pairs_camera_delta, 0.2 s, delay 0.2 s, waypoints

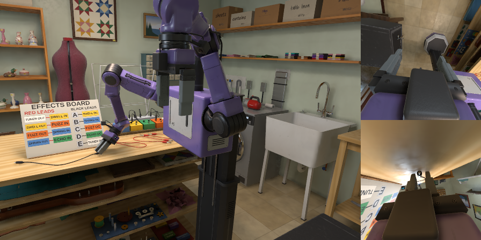R -458 174 1343, -54 76 -36, 72 20 -66, 24. L -16 -34 545, -3 96 26, -51 -24 83, 94. Base. Camera 1413, 3 -96 -26

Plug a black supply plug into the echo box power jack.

R: position x=+0 y=-10 z=-4 rotation rx=+0.1 ry=+0.0 rz=+0.0 | L: position x=+0 y=+0 z=+0 | base forward=+0 left=+0 turn_left=+0.0
